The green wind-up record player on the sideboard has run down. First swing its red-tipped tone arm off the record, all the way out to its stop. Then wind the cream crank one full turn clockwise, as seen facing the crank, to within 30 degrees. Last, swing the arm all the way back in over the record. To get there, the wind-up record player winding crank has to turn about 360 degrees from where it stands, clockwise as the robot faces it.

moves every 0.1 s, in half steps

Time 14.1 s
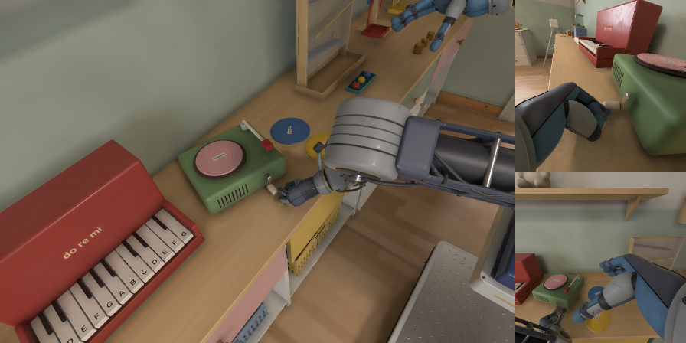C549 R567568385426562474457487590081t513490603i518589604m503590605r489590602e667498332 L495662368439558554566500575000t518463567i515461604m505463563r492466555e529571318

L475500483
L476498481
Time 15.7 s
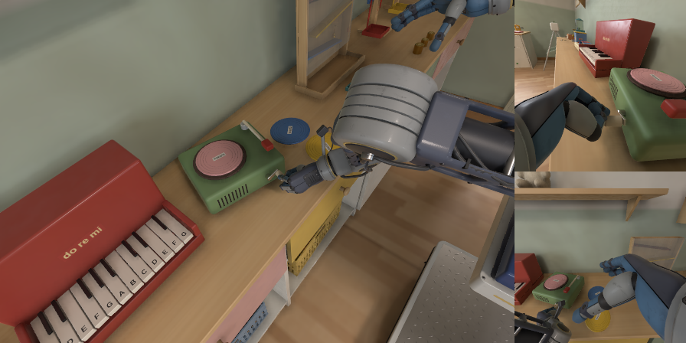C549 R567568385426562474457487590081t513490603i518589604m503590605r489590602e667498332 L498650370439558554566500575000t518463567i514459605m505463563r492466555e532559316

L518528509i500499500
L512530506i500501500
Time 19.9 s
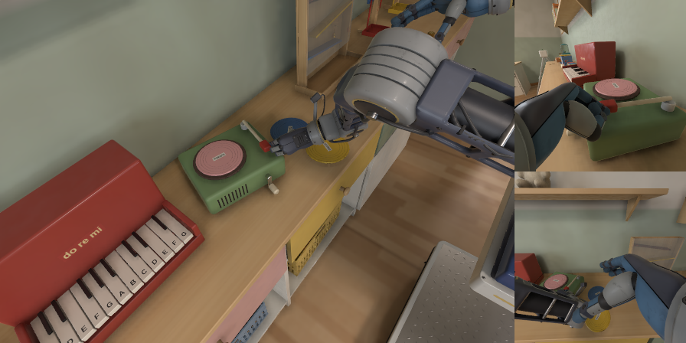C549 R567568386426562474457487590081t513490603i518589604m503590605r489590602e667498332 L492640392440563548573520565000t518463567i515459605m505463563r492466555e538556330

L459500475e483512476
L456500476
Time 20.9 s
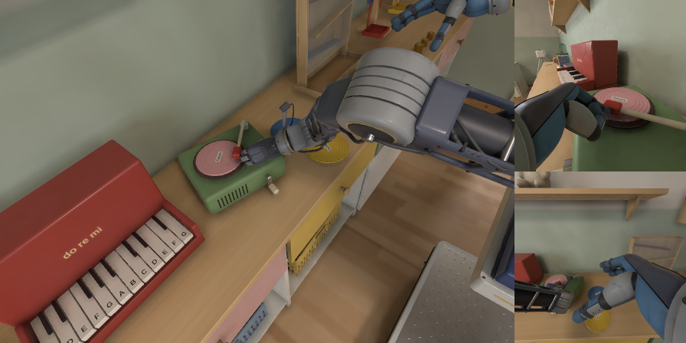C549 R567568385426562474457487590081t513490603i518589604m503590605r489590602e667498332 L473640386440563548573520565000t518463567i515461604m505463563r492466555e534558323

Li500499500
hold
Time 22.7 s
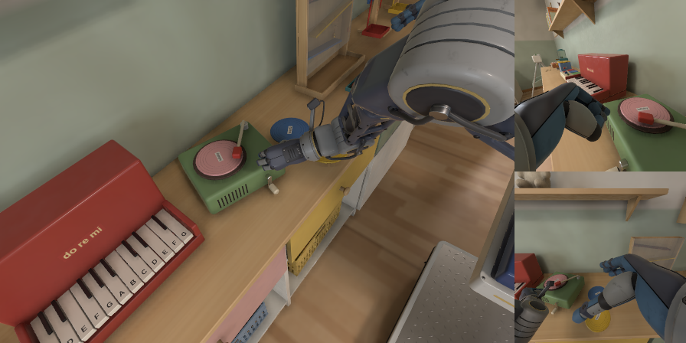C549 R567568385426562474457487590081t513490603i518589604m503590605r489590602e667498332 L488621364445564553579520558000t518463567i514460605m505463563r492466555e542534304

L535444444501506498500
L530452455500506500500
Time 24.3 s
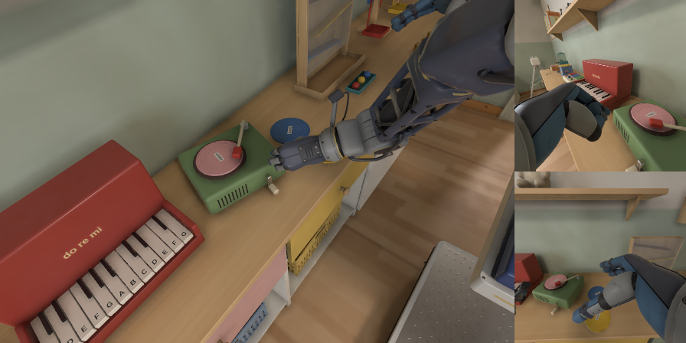C549 R567568385426562474457487590081t513490603i518589604m503590605r489590602e667498332 L495610354447565555581520555000t518463567i514460605m505463563r492466555e554520295

Lt500500503i500497501m500500501
Lt499501515i499484503m499499511r500501505
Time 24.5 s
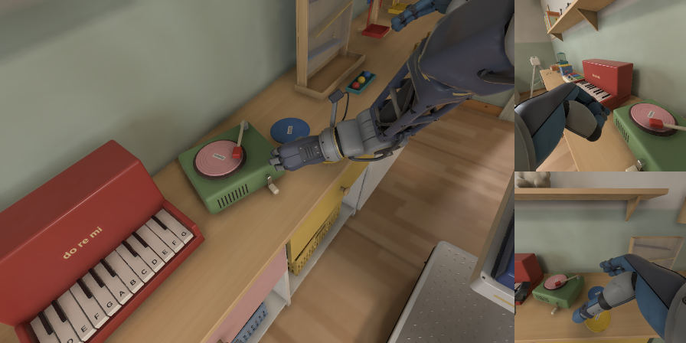C549 R567568385426562474457487590081t513490603i518589604m503590605r489590602e667498332 L495610354447565555581520555000t518463568i514459605m505463563r492466555e554520295

Lt497516532i500466503m498487530r499497525
Lt495541534i503458500m498461540r498473544
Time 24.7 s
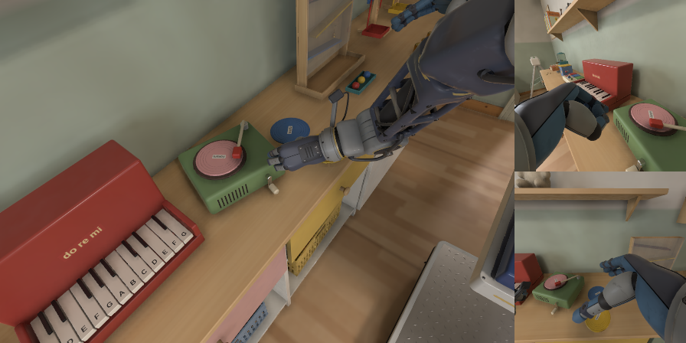C549 R567568385426562474457487590081t513490603i518589604m503590605r489590602e667498332 L495610354447565555581520555000t517464582i514447608m505463574r491468562e554520295

Lt496545522i503467498m499450531r498448541
Li503480496m500459514r499447523
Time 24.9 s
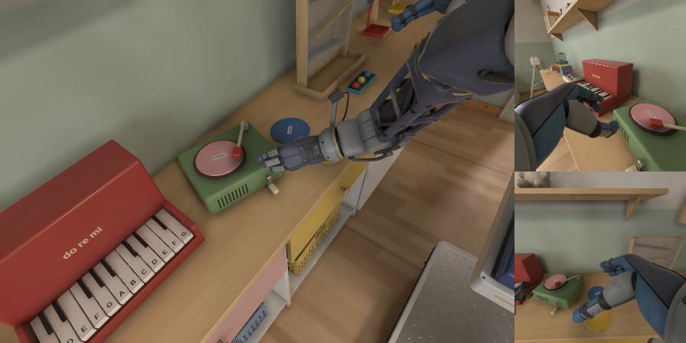C549 R567568385426562474457487590081t513490603i518589604m503590605r489590602e667498332 L495610354447565555581520555055t514494606i516421607m503433604r490447598e554520295

Lt499516497i502490497m500478501r499470506
Lm500492499r500487498
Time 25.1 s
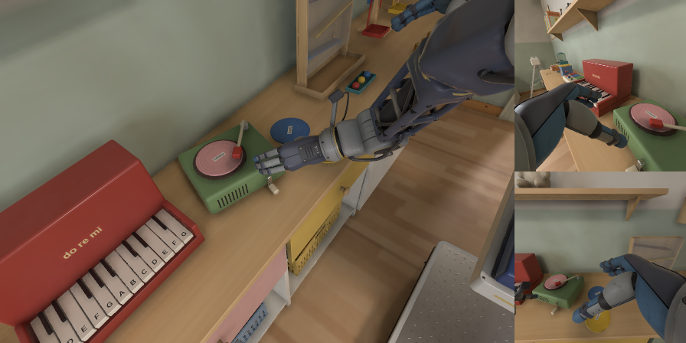C549 R567568385426562474457487590081t513490603i518589604m503590605r489590602e667498332 L495610354447565555581520555081t513508604i517415606m503414605r490416603e554520295

Lr500494499
Lm500498500
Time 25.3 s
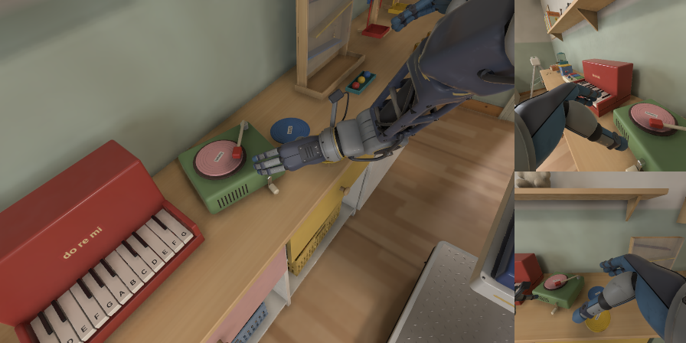C549 R567568385426562474457487590081t513490603i518589604m503590605r489590602e667498332 L495610354447565555581520555081t513510603i518414605m503411605r490413603e554520295

Lt500501500
hold
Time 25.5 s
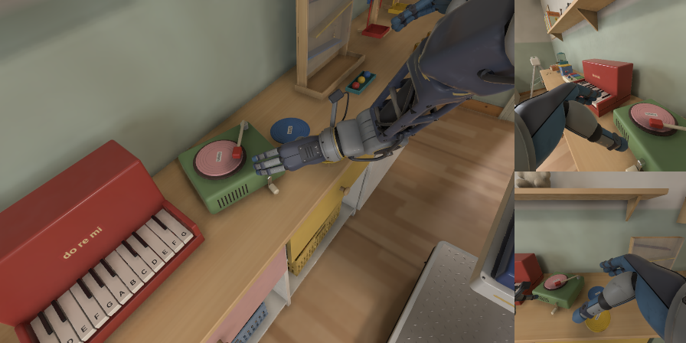C549 R567568385426562474457487590081t513490603i518589604m503590605r489590602e667498332 L495610354447565555581520555081t513510603i518414605m503410605r489410602e554520295

hold
hold
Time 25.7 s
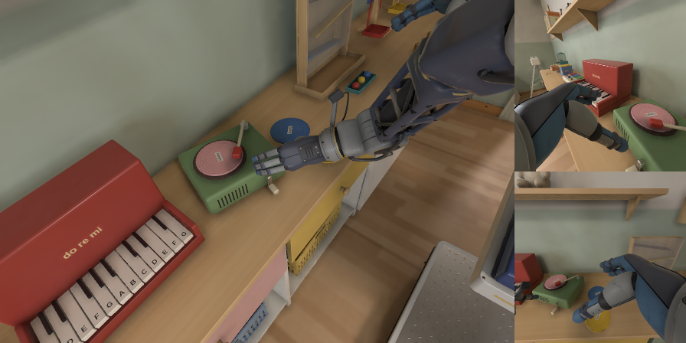C549 R567568385426562474457487590081t513490603i518589604m503590605r489590602e667498332 L495610354447565555581520555081t513511603i518413605m503410605r489410602e554520295

hold
hold
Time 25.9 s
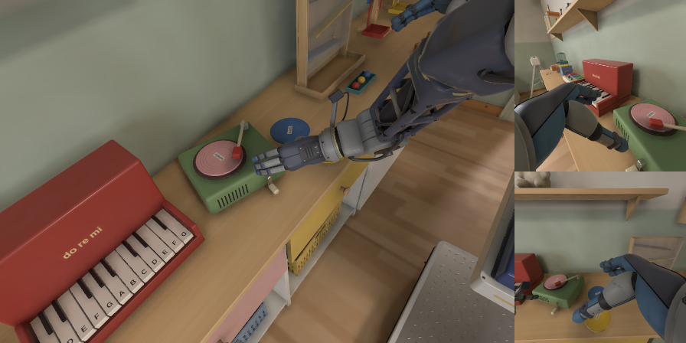C549 R567568385426562474457487590081t513490603i518589604m503590605r489590602e667498332 L495610354447565555581520555081t513511603i518413605m503410605r489410602e554520295

hold
hold
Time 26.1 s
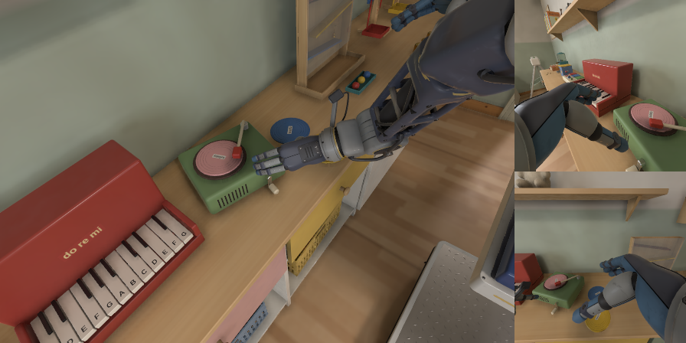C549 R567568385426562474457487590081t513490603i518589604m503590605r489590602e667498332 L495610354447565555581520555081t513511603i518413605m503410605r489410602e554520295

hold
hold
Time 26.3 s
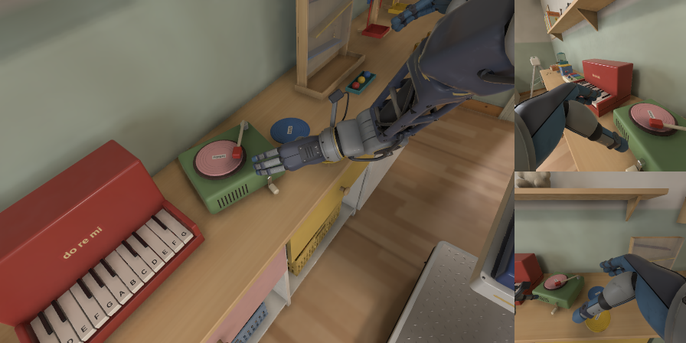C549 R567568385426562474457487590081t513490603i518589604m503590605r489590602e667498332 L495610354447565555581520555081t513511603i518413605m503410605r489410602e554520295

hold
hold
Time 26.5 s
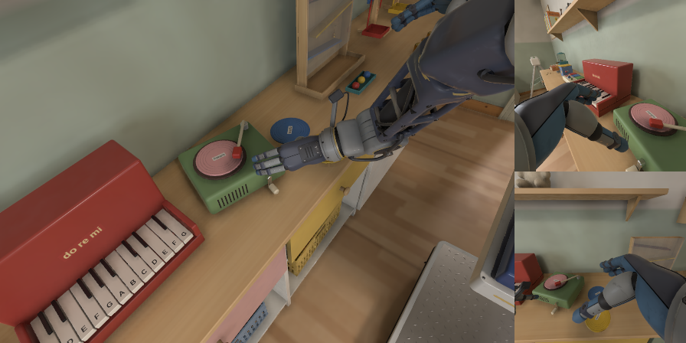C549 R567568385426562474457487590081t513490603i518589604m503590605r489590602e667498332 L495610354447565555581520555081t513511603i518413605m503410605r489410602e554520295

hold
hold
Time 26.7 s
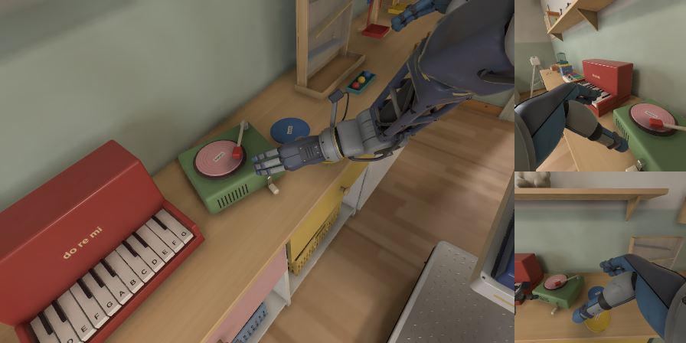C549 R567568385426562474457487590081t513490603i518589604m503590605r489590602e667498332 L495610354447565555581520555081t513511603i518413605m503410605r489410602e554520295

hold
hold
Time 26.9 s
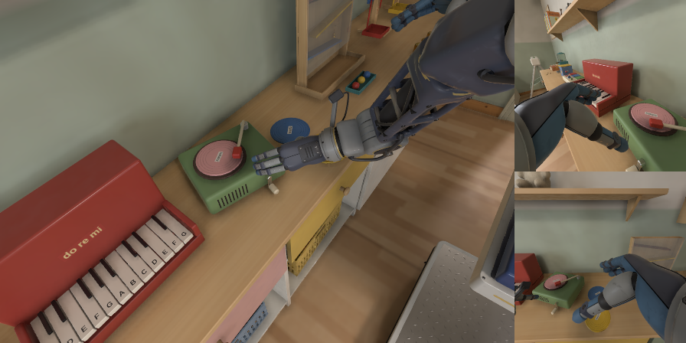C549 R567568385426562474457487590081t513490603i518589604m503590605r489590602e667498332 L495610354447565555581520555081t513511603i518413605m503410605r489410602e554520295

hold
hold
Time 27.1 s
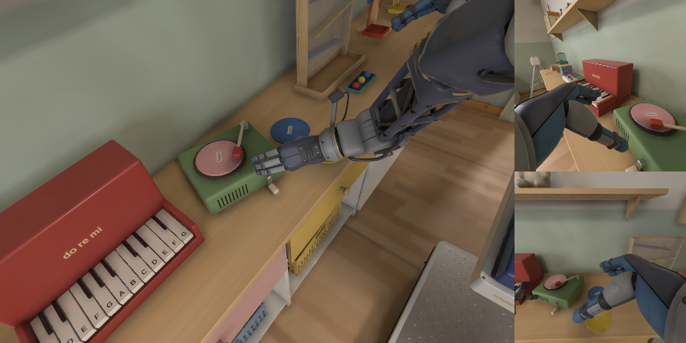C549 R567568385426562474457487590081t513490603i518589604m503590605r489590602e667498332 L495610354447565555581520555081t513511603i518412605m503410605r489410602e554520295

hold
hold
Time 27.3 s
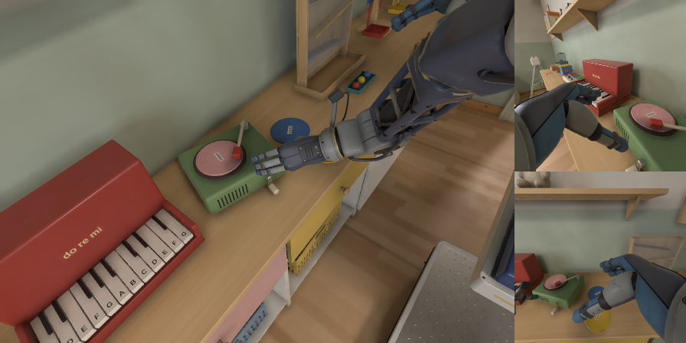C549 R567568385426562474457487590081t513490603i518589604m503590605r489590602e667498332 L495610354447565555581520555081t513511603i518412605m503410605r489410602e554520295

hold
hold
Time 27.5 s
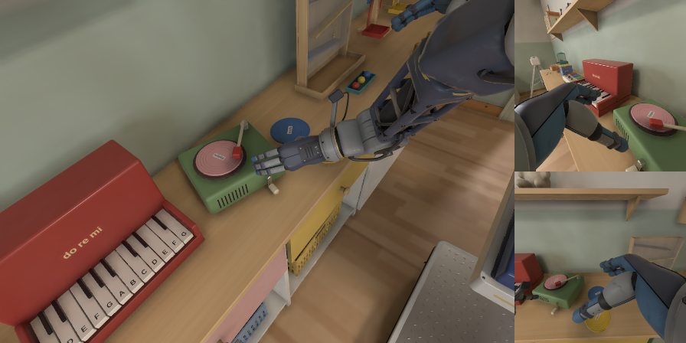C549 R567568385426562474457487590081t513490603i518589604m503590605r489590602e667498332 L495610354447565555581520555081t513511603i518412605m503410605r489410602e554520295

hold
hold
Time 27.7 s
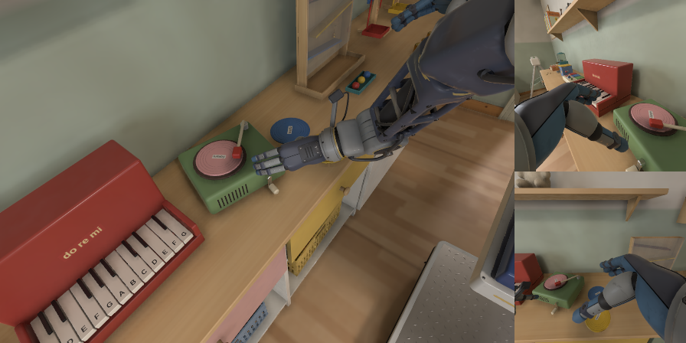C549 R567568385426562474457487590081t513490603i518589604m503590605r489590602e667498332 L495610354447565555581520555081t513511603i518412605m503410605r489410602e554520295

done
